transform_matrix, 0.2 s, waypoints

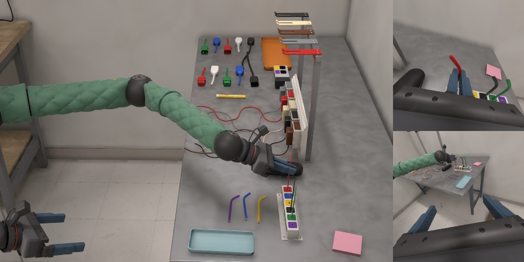R 705 -219 233, 56 72 -41, 80 -60 2, 110. L 1126 329 118, 88 27 -40, 29 -96 0, 6. Base. Camera 1311 -962 1088, -30 79 -54, 94 34 -3
right matrix: 0.230 0.798 0.557 0.705 0.343 -0.602 0.722 -0.219 0.911 0.025 -0.412 0.233; gripper: 0.110
left matrix: 0.387 0.290 0.875 1.126 0.117 -0.957 0.265 0.329 0.914 0.000 -0.405 0.118; gripper: 0.006
base: 0.000 0.000 0.000

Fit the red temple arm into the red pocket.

right matrix: 0.229 0.798 0.557 0.705 0.343 -0.602 0.721 -0.219 0.911 0.026 -0.412 0.233
left matrix: 0.392 0.284 0.875 1.126 0.117 -0.959 0.259 0.329 0.913 0.001 -0.409 0.104; gripper: 0.000
